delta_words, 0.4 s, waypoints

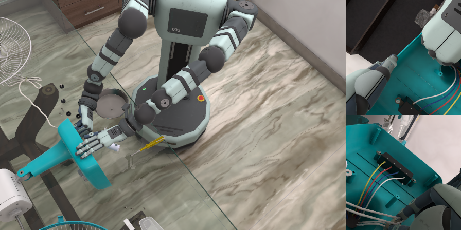R -249 988 468, -70 31 -65, 63 -17 -76, 0, tips 12 32 104, 14 46 106, 5 38 52, -8 37 46. L -146 974 423, -38 88 -29, 76 47 45, 26, tips 47 -87 62, 23 -120 81, 4 -132 83, -15 -122 81. Camera 1133, 9 86 51, 99 -11 0

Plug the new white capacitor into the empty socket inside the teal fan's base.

R right 11 away 6 tipnear 2 tipright 3t506524488i505475486m500500500r500500500 L right 2 down 16 away 3 tipaway 2 tipright 2 close 3t500500501i499502503m500504504r500513512
